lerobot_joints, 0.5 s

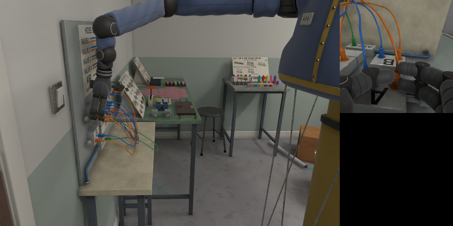R joints 92 35 -106 85 -74 -10 60, 912 -285 242, 16 -10 -98, 19 98 -7, 3, tips 0 -14 159, 15 11 160, -15 13 162. Torso joints 909. Base. Camera 870 772 606, -22 -92 -32, -97 23 1
{"j1.pos": 91.6, "j2.pos": 35.1, "j3.pos": -106.1, "j4.pos": 85.1, "j5.pos": -73.6, "j6.pos": -9.6, "j7.pos": 60.4, "grip.pos": 2, "thumb_x.pos": 0.0, "thumb_y.pos": -13.6, "thumb_z.pos": 159.4, "index_x.pos": 15.2, "index_y.pos": 10.7, "index_z.pos": 160.4, "middle_x.pos": -15.2, "middle_y.pos": 13.0, "middle_z.pos": 161.7, "t1.pos": 909.1, "forward.pos": 0.0, "left.pos": 0.0, "turn_left.pos": 0.0}

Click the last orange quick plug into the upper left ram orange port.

{"j1.pos": 91.6, "j2.pos": 35.2, "j3.pos": -106.0, "j4.pos": 85.2, "j5.pos": -73.7, "j6.pos": -9.6, "j7.pos": 60.5, "grip.pos": 9, "thumb_x.pos": 0.0, "thumb_y.pos": -19.4, "thumb_z.pos": 158.2, "index_x.pos": 15.2, "index_y.pos": 18.2, "index_z.pos": 160.2, "middle_x.pos": -15.2, "middle_y.pos": 17.7, "middle_z.pos": 159.6, "t1.pos": 909.1, "forward.pos": -0.2, "left.pos": 0.0, "turn_left.pos": 0.0}
